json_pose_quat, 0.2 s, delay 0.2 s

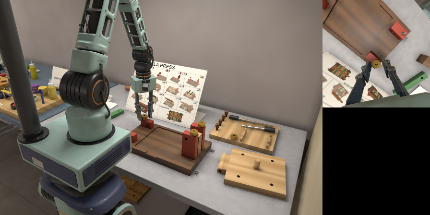R 393 55 940, 0 0 -100, -84 55 0, 39. Base. Camera -441 -556 1500, 75 47 -45, 53 -85 0
{"arm": {"position": [0.393, 0.055, 0.940], "rotation": [0.000, 0.475, -0.880, 0.000], "gripper": 0.039}, "base": [0.000, 0.000, 0.000]}

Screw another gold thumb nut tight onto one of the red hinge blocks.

{"arm": {"rotation": [0.000, 0.790, -0.613, 0.000]}}
